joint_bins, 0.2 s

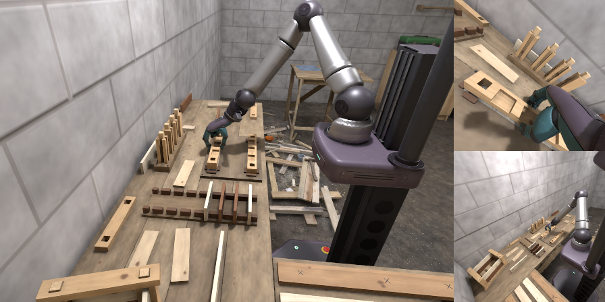R joints 58 50 38 114 32 -8 -74, 508 -153 38, -1 1 -100, 100 3 -1, 31, tips 15 24 125, 23 70 125, 6 69 125, -10 43 56, -22 42 51. Torso joints 718. Base. Camera 393 834 606, 6 -86 -51, -100 -9 3

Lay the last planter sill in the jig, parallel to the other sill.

128 131 128 127 126 127 127 44 128 128 128 128 128 128 128 128 128 128 128 128 128 128 128 128 128 128 128
